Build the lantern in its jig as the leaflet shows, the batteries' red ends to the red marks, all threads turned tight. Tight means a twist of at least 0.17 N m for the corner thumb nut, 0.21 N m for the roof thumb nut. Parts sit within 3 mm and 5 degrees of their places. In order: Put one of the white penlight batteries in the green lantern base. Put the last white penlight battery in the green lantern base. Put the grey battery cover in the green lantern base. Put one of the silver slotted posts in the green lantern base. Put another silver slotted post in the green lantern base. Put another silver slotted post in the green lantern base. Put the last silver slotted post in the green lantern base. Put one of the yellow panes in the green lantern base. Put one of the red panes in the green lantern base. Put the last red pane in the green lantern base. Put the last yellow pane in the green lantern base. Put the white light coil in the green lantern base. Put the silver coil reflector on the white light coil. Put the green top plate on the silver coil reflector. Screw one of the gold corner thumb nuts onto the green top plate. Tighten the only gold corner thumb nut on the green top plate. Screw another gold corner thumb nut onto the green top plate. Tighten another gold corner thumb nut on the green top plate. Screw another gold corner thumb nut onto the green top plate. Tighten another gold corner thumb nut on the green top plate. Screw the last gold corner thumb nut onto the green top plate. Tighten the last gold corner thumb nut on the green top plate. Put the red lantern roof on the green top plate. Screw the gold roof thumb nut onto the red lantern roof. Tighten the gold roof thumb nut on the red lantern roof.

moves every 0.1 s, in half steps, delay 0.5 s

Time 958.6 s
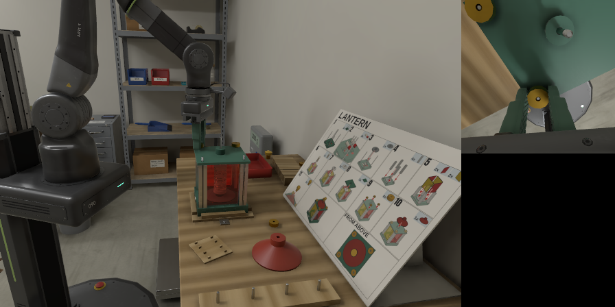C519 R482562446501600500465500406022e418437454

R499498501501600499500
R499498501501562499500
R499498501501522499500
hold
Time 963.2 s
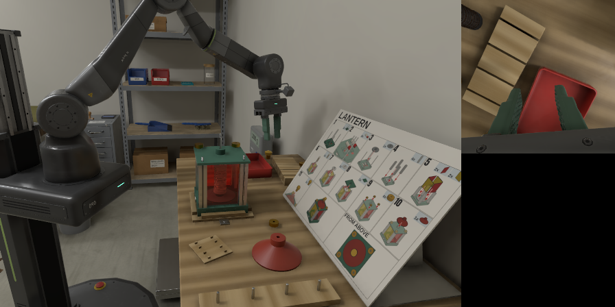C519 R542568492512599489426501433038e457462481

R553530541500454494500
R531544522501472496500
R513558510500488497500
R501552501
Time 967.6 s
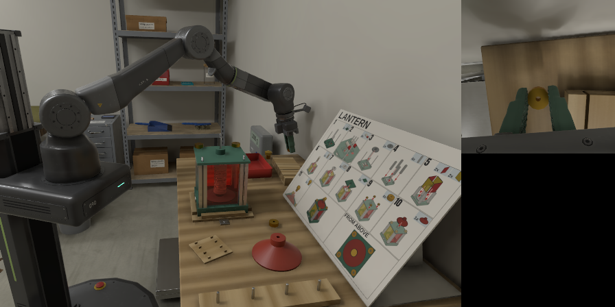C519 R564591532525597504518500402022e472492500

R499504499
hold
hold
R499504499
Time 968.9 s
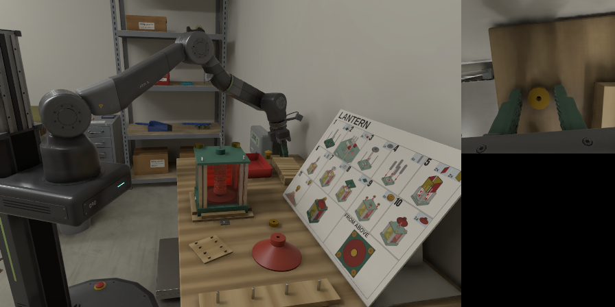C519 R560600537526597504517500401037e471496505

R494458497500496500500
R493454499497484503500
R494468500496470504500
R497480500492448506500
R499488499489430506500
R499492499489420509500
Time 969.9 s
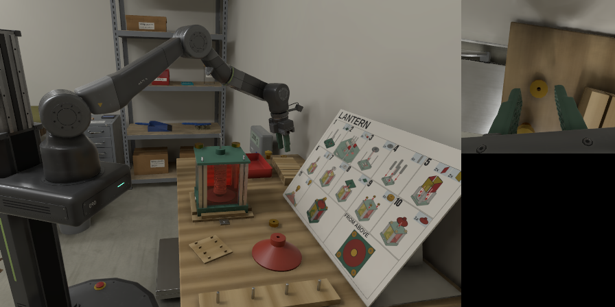C519 R560591537521598507547496412037e470492503

R499490496489422509500
R499490496490438507500
R497498497493454504500
R499510499496474501500
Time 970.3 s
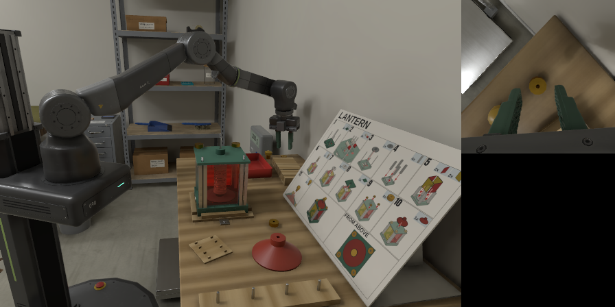C519 R560590537509599506590494457037e473496502

R499522499
R499516499500498500500
hold
hold
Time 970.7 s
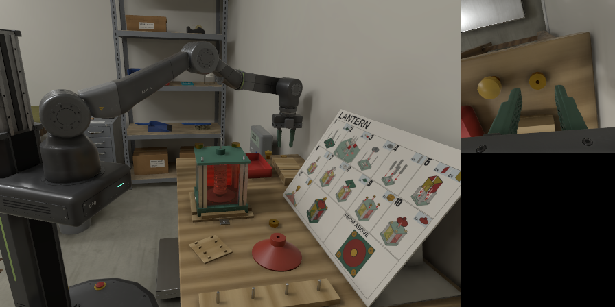C519 R560588537500600501599500513037e476504504

R496516499500486500500
R496534499500474500500
R496540499501480501500
R496528499501490499478
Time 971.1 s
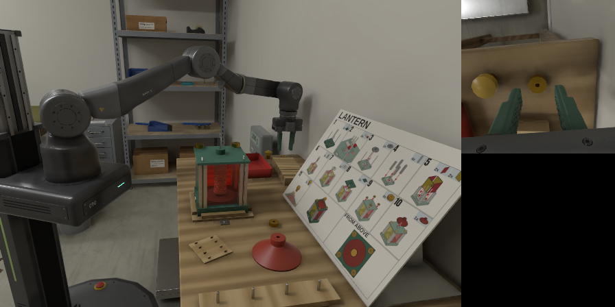C519 R560592537500600500598500518037e477507504

R499516499
R497504500500500500500
hold
R499498499
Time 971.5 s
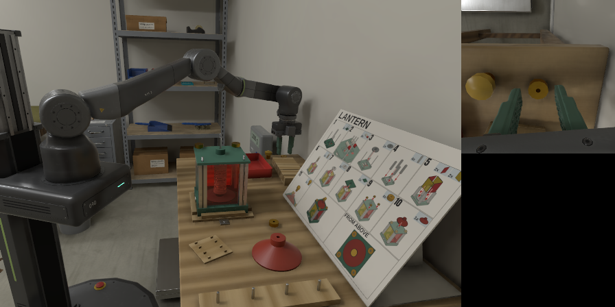C519 R560597537500600500596500529037e477509505

hold
hold
hold
R497498497500500500490
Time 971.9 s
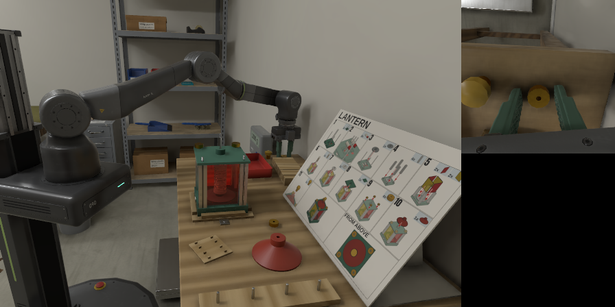C519 R559600537500600500595500531022e478511505

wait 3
R497470497
R496438496
R486414483501496499500
R474410463500492500500
R459422437500486500500
R444440417500482500500
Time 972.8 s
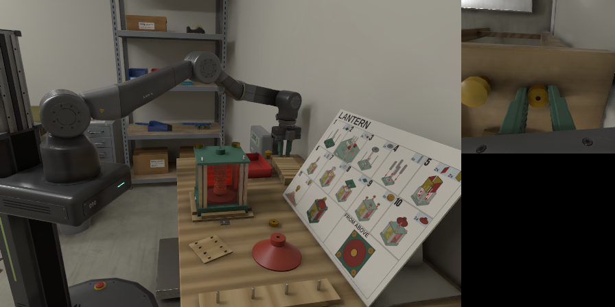C519 R560600537500600500595500531022e478511505

R435450407500480500500
R432456401499480501500
R430460400499480501500
R433460400500478500500
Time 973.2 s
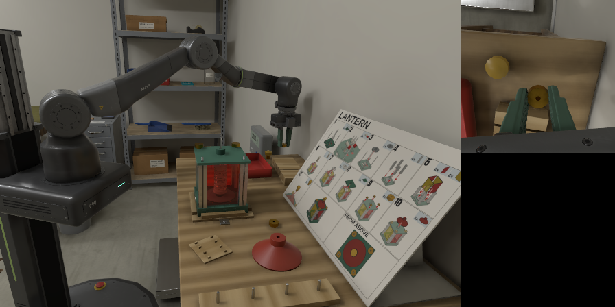C519 R557584533500600500594500534022e474497501

R433460400500478500500
R433460400499478501500
R432458401499478501500
R432458401500480500500
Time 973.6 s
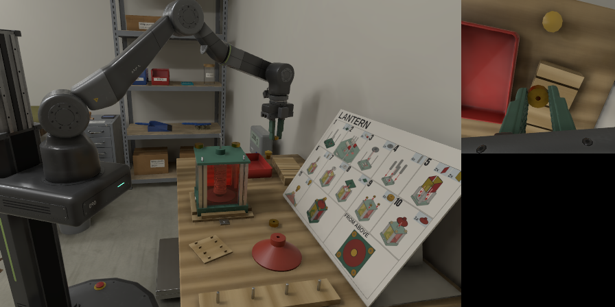C519 R542572510500600501587500549022e461468486

R432460398500480500500
R433460400497478500500
R433460400497478500500
R432458401499478501500
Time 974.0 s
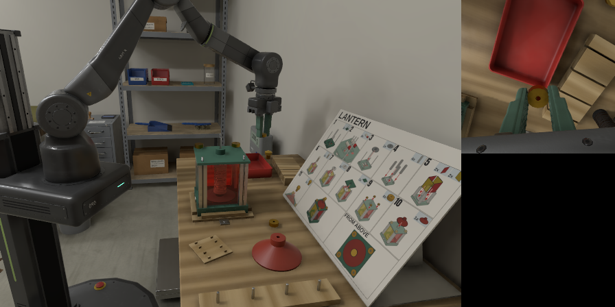C519 R529565491500600501579499561022e452457476

R433458400500480500500
R433460400500480500500
R433460400499478501500
R436460403499478501500
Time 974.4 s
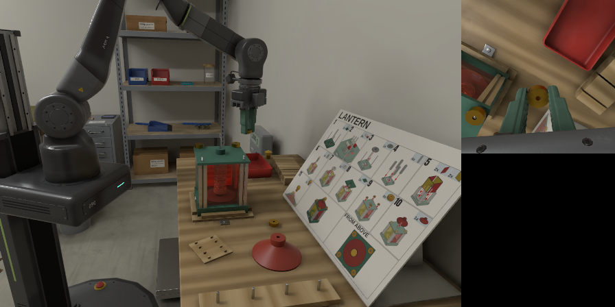C519 R515556469500600501568499573022e438445464

R440464410499480501500
R447472420499484501500
R459496439499488501500
R473522459499490499500
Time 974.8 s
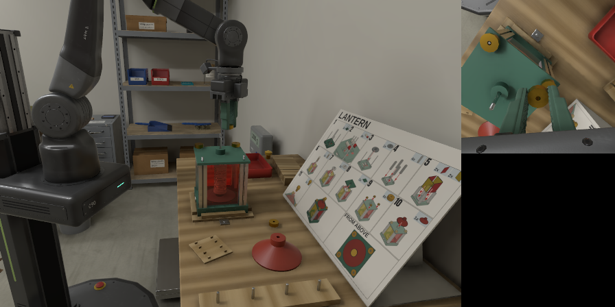C519 R500547447501600501555499583022e423438454

R486554477
R496572490
R501564499
R500544500500500500500
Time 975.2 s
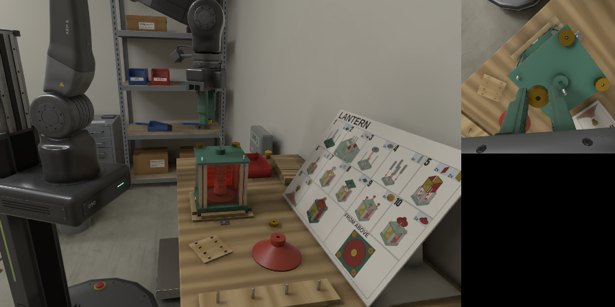C519 R486540426500600501541499591022e409435448

R499520501
R499504501
hold
hold
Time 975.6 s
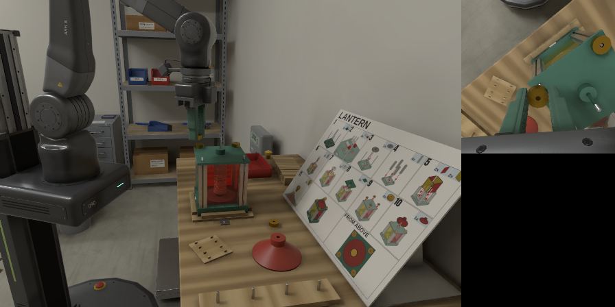C519 R483550421500600500538500593022e414436447

hold
hold
hold
R500500503
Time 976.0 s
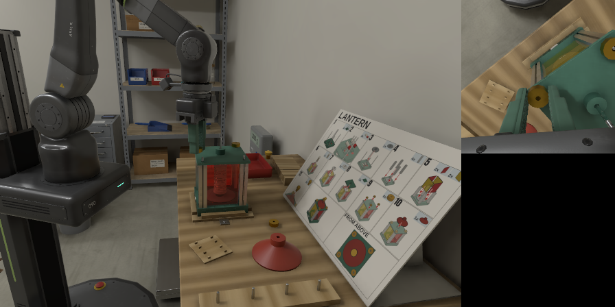C519 R483557421500600500538500593022e418437446

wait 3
R507504496
R516510493
R513512493
R507510496
R501508499
R500508500
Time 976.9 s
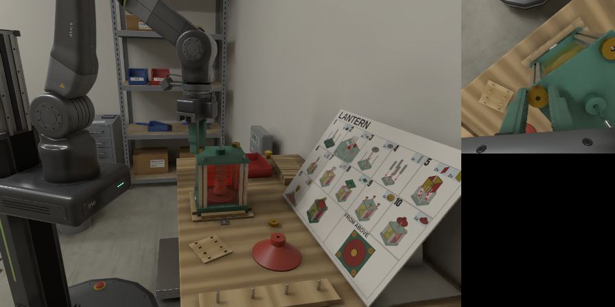C519 R483557422500600500538500593022e418437446

hold
hold
hold
R497504500500502500500
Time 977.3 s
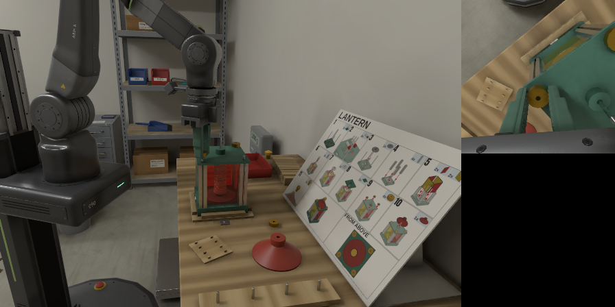C519 R486559420500600500538500593022e422438446

R497508500500512500500
R500506500500550500500
R500504500499588501500
R500504500499604501500
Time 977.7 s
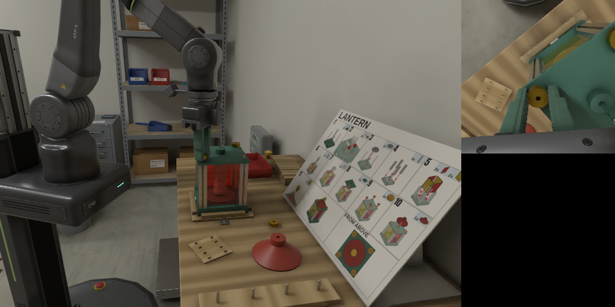C519 R486560420500600500538500593022e423438445

R500504500500608500500
R500504500500610500500
R500504500500610500500
R500504500500610500500
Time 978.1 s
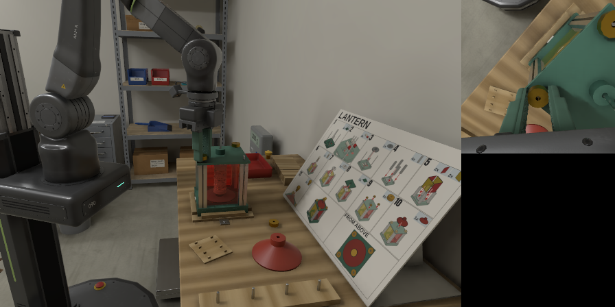C519 R486561420500600500568500573022e424439445

R500504500500610500500
R500504500500610500500
R500504500500610500500
R500504500500610500500
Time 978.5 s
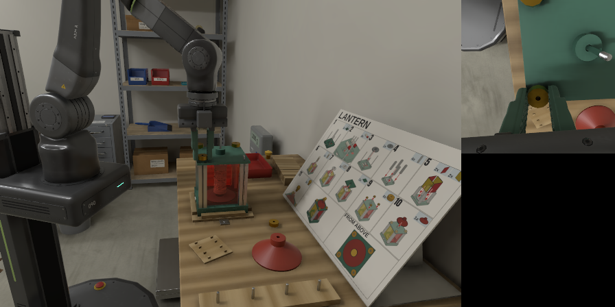C519 R486561420500600500599500511022e424439445

R500504500500610500500
R500504500500610500500
R500504500500610500500
R500504500500610500500
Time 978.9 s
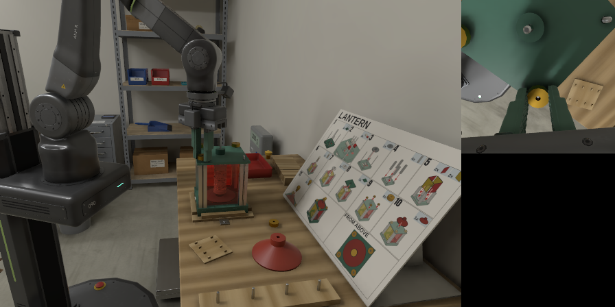C519 R486561420500600500575500434022e424439445

R500504500500610500500
R499504499500610500500
R499504499500610500500
R499504499500610500500
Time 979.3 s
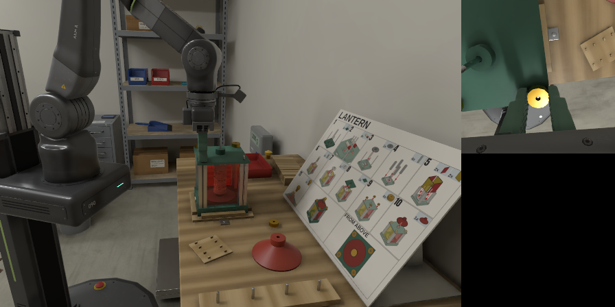C519 R486561420500600500502500400022e424439445

R499504499500610500500
R499504499500610500500
R499504499500610500500
R499504499500610500500
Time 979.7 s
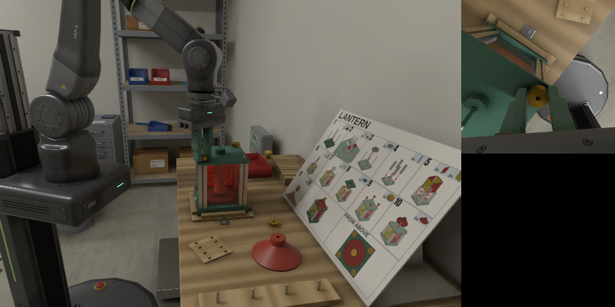C519 R486561420500600500428500431022e424439445

R499504499500610500500
R499504499500610500500
R499504499500610500500
R499504499500610500500
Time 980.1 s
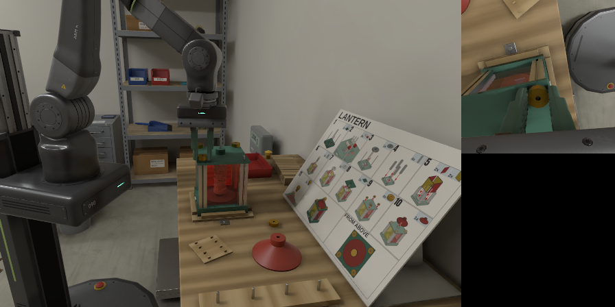C519 R486561420500600500400500507022e424439445

R497504500500602500510
R497504500500564500500
R499504499500524500500
hold
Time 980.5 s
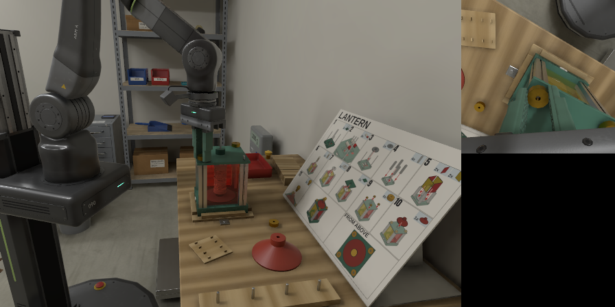C519 R486561420500600500438500578022e424439445

R499500501
hold
hold
hold
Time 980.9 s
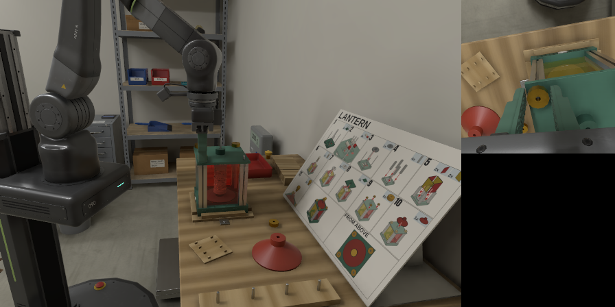C519 R486562420500600500492500600032e424439445

hold
R500496500500454500500
R500494500500408500500
R500496500500392500500
R497498500500390500500
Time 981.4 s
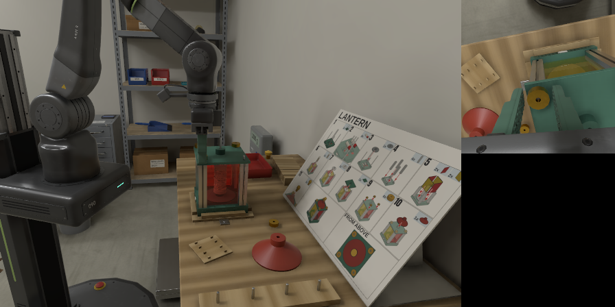C519 R486562420500600500492500600032e424439445

R497500500500390500500
R499500501500392500500
R499500501500392500500
R499498499500390500500
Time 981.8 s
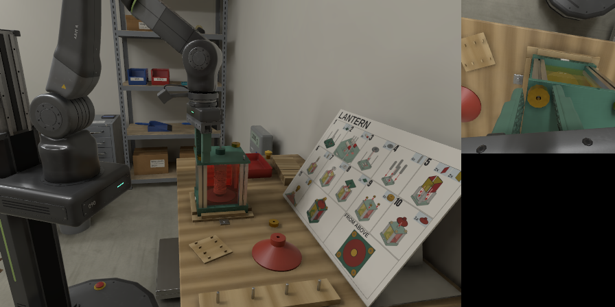C519 R486561420500600500450500587032e424439445

R499498499500390500500
R499500501501392501500
R499500501501392501500
R499498499500390500500
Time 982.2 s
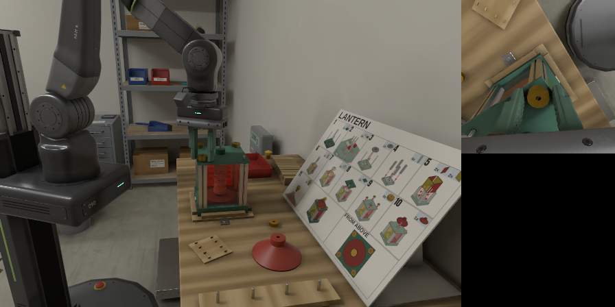C519 R486561420500600500402500522032e424439446

R497498500500390500500
R499500501500392500500
R499500501500392500500
R499500499500392500500
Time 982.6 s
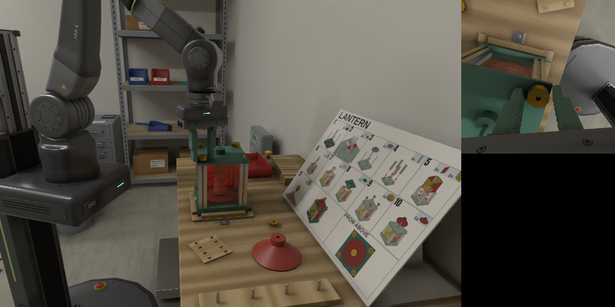C519 R486561420500600500418500442032e424439445

R497498500500390500500
R499498501500390500500
R499500501500392500500
R500500500500392500500
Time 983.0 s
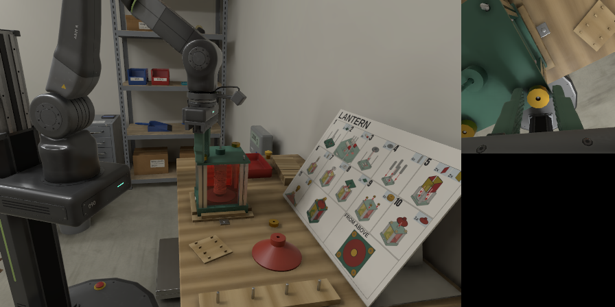C519 R486561420500600500488500401032e424439445

R499498499500390500500
R497498500500390500500
R497500500500392500500
R499500501501392499468
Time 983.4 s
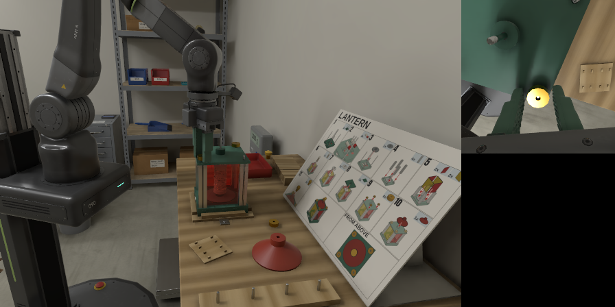C519 R486561420500600500565500424032e424439446

R500500500501392499500
R499498499500398500500
R497498500500434500500
R499498501500480500500
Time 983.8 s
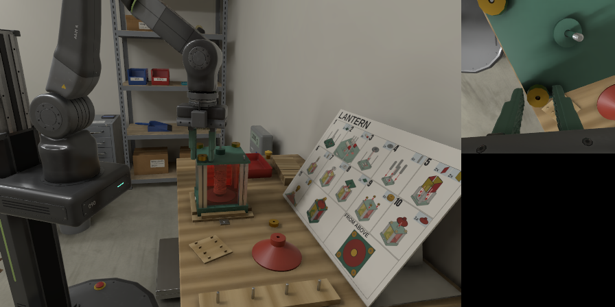C519 R486561420500600500600500497032e424439445

R499500501500538500500
R499500501500586500500
R499500501500606500500
R499500501500610500500
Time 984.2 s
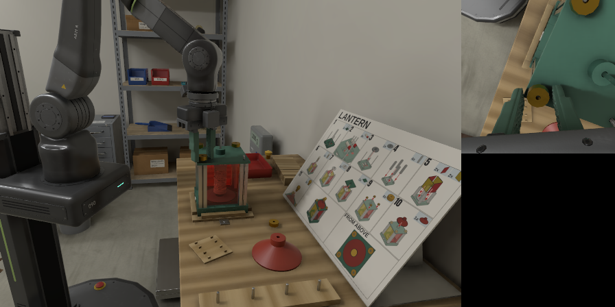C519 R486561420500600500574500567024e424439445

R500500500500610500500
R500500500500610500500
R500500500500610500500
R500500500500610500500
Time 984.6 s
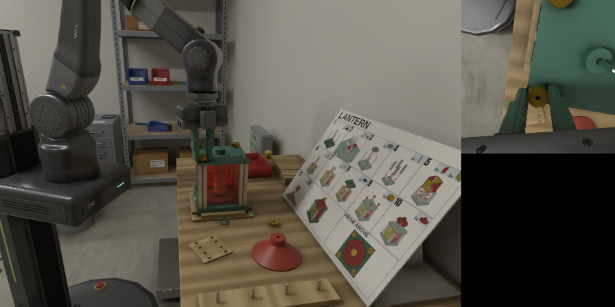C519 R486561420500600500594500534023e424439445

R500500500500610500500
R500500500500610500500
R500500500500608500500
R500500500500608500500
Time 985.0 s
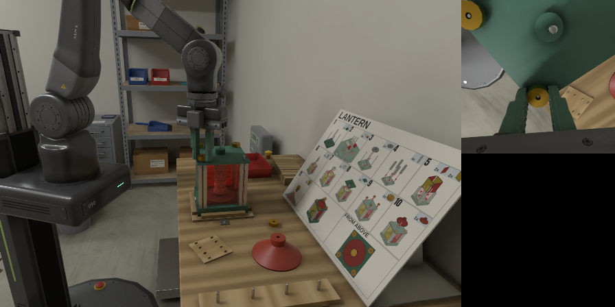C519 R486561420500600500588500453023e424439445

R500500500500610500500
R500500500500610500500
R500500500500610500500
R500500500500610500500
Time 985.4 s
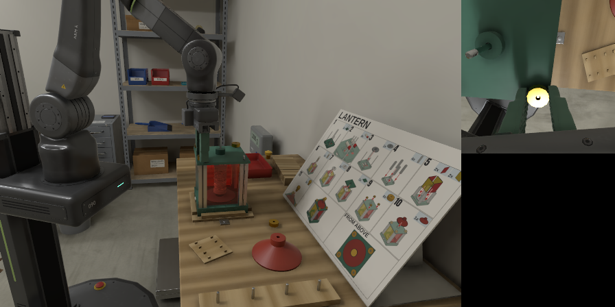C519 R486561420500600500525500403023e424439445

R500500500500610500500
R500500500500610500500
R500500500500610500500
R500500500500610500500
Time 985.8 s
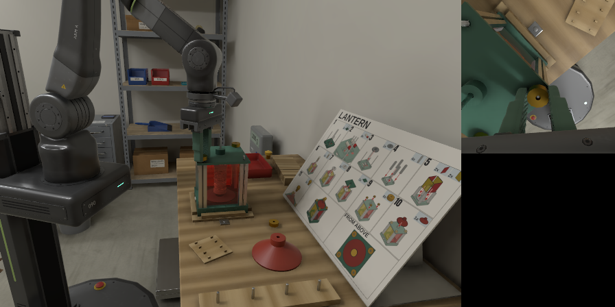C519 R486561420500600500445500417023e424439445

R499500499500610500500
R499500499500610500500
R499500499499610501500
R500500500499608501500
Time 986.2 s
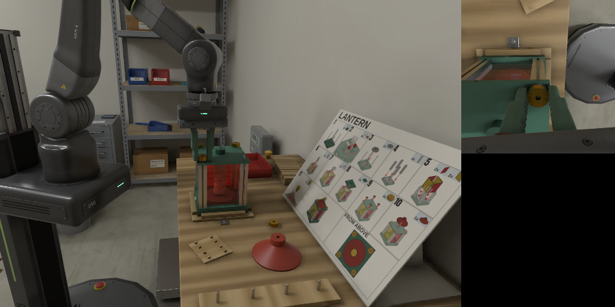C519 R486561421500600500401500485023e424439445

R500500500500608500500
R500500500499602499510
R499500499499564499500
R499500499500524500500
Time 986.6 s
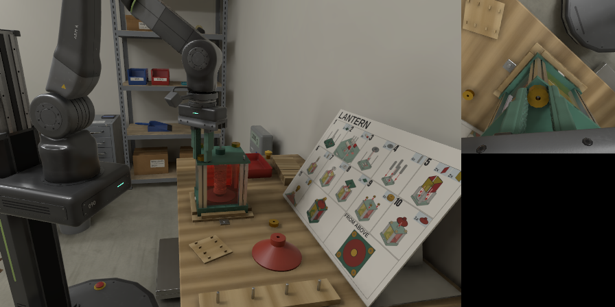C519 R486561420500600500423500564023e424439445

hold
hold
hold
R499498501
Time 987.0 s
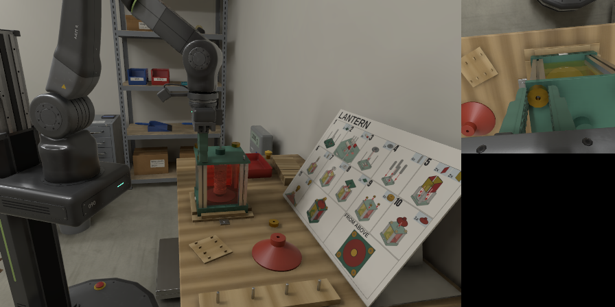C519 R486561420500600500488500599022e424439445

hold
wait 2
R499500501500454500500
R497500500500406500500
R497500500501392499500
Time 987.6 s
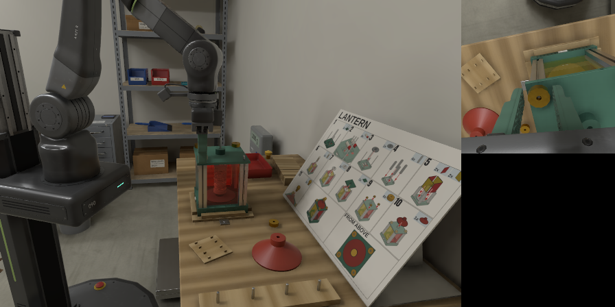C519 R486561420499600500493500600032e424439445

R499498501501392499500
R500498500500390500500
R499498499500390500500
R497500500500392500500
R499500501500392500500
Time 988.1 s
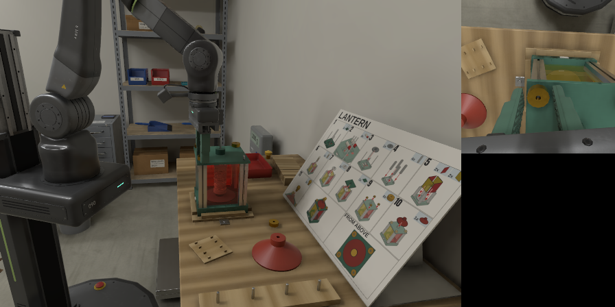C519 R486561420499600500459500591032e424439445

R499500501500390500500
R499498499500390500500
R499498499500392500500
R499498501500392500500
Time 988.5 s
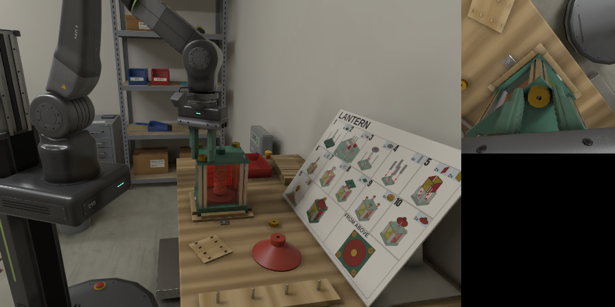C519 R486561420500600500405500531032e424439445

R499500501500390500500
R499500501500390500500
R497500500500392500500
R499498499500392500500
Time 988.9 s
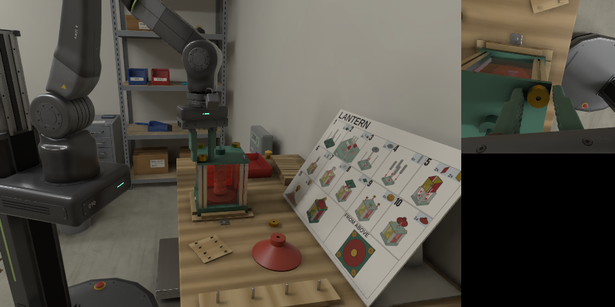C519 R486561420500600500413500451032e424439445

R500498500500392500500
R499500501500390500500
R497500500500390500500
R497498500500392500500
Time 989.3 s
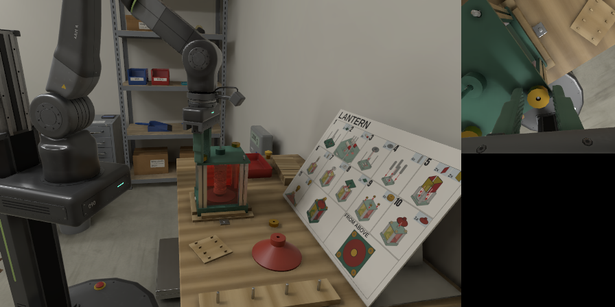C519 R486561420500600500478500402032e424439446

R500498500500392500500
R500500500500390500500
R497500500500390500500
R497498500500392500467
